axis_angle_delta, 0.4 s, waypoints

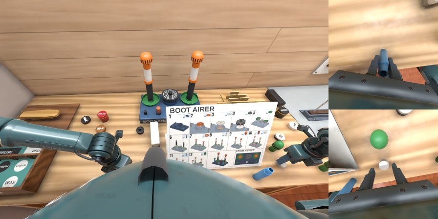R 270 -540 50, 1 1 -100, -1 -100 -1, 48. L 278 161 63, 0 1 -100, -39 -92 -1, 25. Base. Head -3 49. Camera 107 -4 615, 65 -4 -76, -6 -100 0

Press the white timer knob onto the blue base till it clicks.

right position: 0.0 -0.1 -2.6; gripper: 1.0
left position: 0.0 0.0 0.0; gripper: 2.2
base: 0.0 0.0 0.0
head: -0.1 0.0
